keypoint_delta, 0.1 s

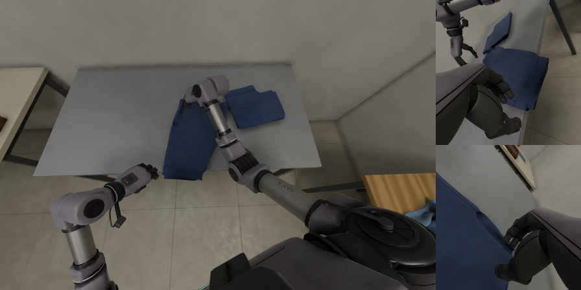R -113 611 449, -3 97 24, -99 -6 15, 40, tips 15 19 124, 23 74 125, 5 74 125, -13 74 121, -34 75 109. L -276 593 76, -13 98 12, -69 0 -73, 35, tips 15 -22 124, 23 -72 125, 5 -72 125, -13 -72 121, -33 -73 109. Base. Head -25 69. Camera 726, 0 93 36, 100 0 0

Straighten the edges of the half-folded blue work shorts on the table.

R454523501504496511504497510t500499500i500500500r500500500l499500500 L500500500504500504497500497t500500500i500500500m500500500r499499500l500499500 B500500500 E500500
